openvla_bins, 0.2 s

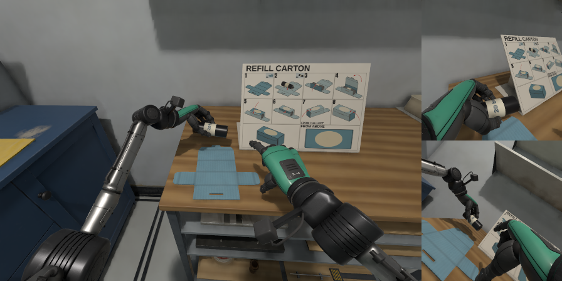R 118 64 442, -14 19 97, -20 -97 16, 72, tips 15 -12 123, 15 106 123, 6 44 74, -10 40 66, -21 39 60. L -5 -44 612, 69 54 48, -22 79 -58, 36, tips 15 -20 124, 21 -71 126, 4 -71 125, -13 -68 121, -28 -68 109. Base. Camera 427, -2 -79 -61

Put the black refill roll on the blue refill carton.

128 128 128 128 128 128 191 128 128 128 128 128 128 128 128 128 128 128 128 128 128 128 138 126 129 128 132 131 55 128 128 128 128 128 128 128 128 128 128 128 128 128 128 128 125 126 133
